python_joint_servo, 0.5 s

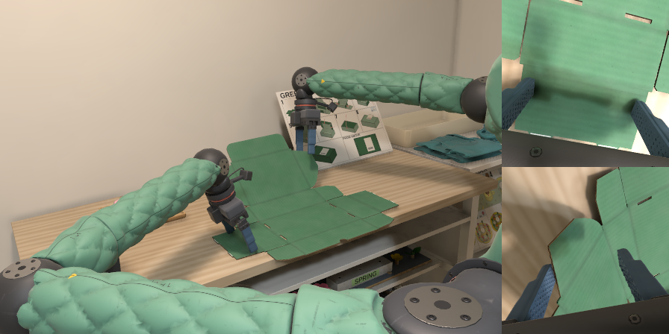R joints 104 32 -100 64 -62 97 -46, 945 -221 129, -22 20 -96, -95 17 25, 71. L joints 88 46 -85 107 99 -78 -31, 755 121 17, -1 -31 -95, -100 3 0, 110. Torso joints 465. Base. Camera -189 614 566, 82 -46 -33, -51 -86 -5
right.servo_j([1.817, 0.551, -1.748, 1.123, -1.081, 1.690, -0.795])
right.gripper.move(0.071)
left.servo_j([1.540, 0.799, -1.480, 1.865, 1.726, -1.363, -0.543])
left.gripper.move(0.110)
torso.move(0.465)
base.move(0.000, 0.000, 0.000)

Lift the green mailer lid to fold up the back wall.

right.servo_j([1.734, 0.712, -1.589, 1.277, -0.878, 1.607, -0.840])
right.gripper.move(0.070)
left.servo_j([1.531, 0.796, -1.488, 1.863, 1.711, -1.352, -0.534])
torso.move(0.464)
base.move(0.000, 0.000, 0.001)
